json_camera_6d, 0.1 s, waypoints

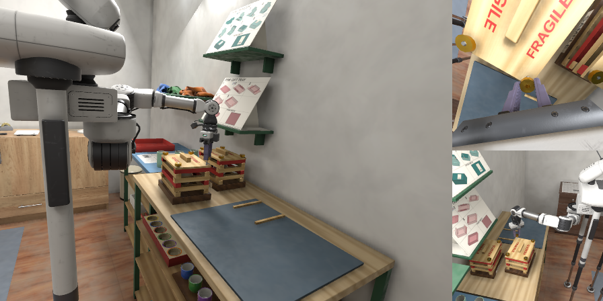R -86 29 1151, -9 97 21, 27 -18 95, 27. Base. Camera 490, 9 -97 -21
{"arm": {"position": [-0.086, 0.029, 1.151], "rotation": [-0.960, -0.141, 0.243, 0.267, -0.179, 0.947], "gripper": 0.027}, "base": [0.000, 0.000, 0.000]}

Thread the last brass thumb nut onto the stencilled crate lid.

{"arm": {"position": [-0.086, 0.029, 1.151], "rotation": [-0.957, -0.145, 0.252, 0.277, -0.183, 0.943], "gripper": 0.018}, "base": [-0.001, 0.000, 0.000]}
